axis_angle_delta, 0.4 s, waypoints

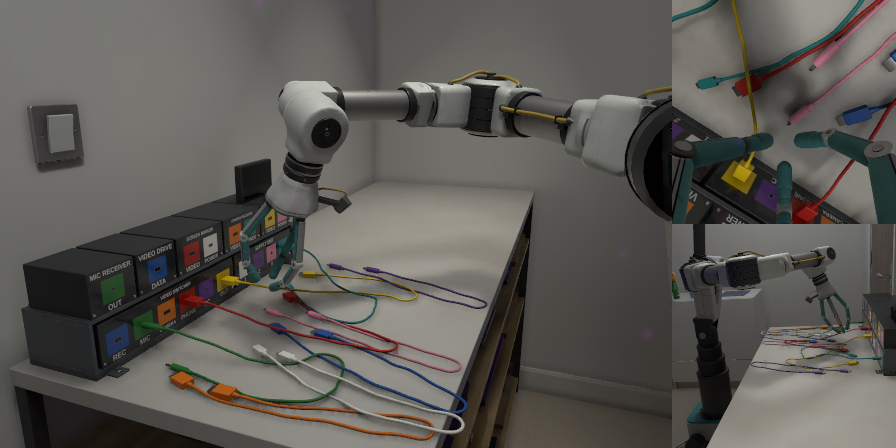R 646 -224 68, 38 -9 -92, 1 100 -9, 24, tips 0 -19 199, 16 9 199, -16 10 199. Base. Camera 199 548 393, 37 -89 -25, -93 -38 -1

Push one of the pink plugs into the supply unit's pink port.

position: -1.0 0.5 -0.9; rotation: -0.05 0.12 -0.99 1.0; gripper: 2.4; thumb: 0.0 0.0 0.0; index: 0.0 0.0 0.0; middle: 0.0 0.0 0.0
base: 0.0 0.0 0.0
